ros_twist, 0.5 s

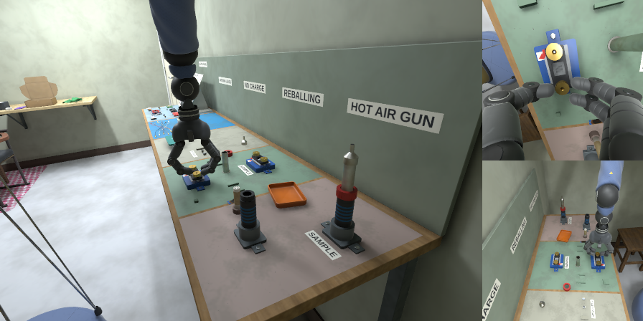R 674 -159 45, -1 1 -100, 93 -36 -1, 25, tips 0 -25 159, 15 23 160, -15 23 160. Base. Camera 465 -853 383, 43 81 -39, 87 -49 -6

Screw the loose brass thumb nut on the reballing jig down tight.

twist: {linear: {x: 0.000, y: 0.000, z: -0.001}, angular: {x: 0.00, y: -0.01, z: -0.08}}
gripper: {position: 0.014}
thumb: {thumb_x: 0.000, thumb_y: 0.005, thumb_z: 0.001}
index: {index_x: 0.000, index_y: -0.017, index_z: -0.001}
middle: {middle_x: 0.000, middle_y: -0.017, middle_z: 0.000}
cmd_vel: {linear: {x: 0.000, y: 0.000}, angular: {z: 0.000}}
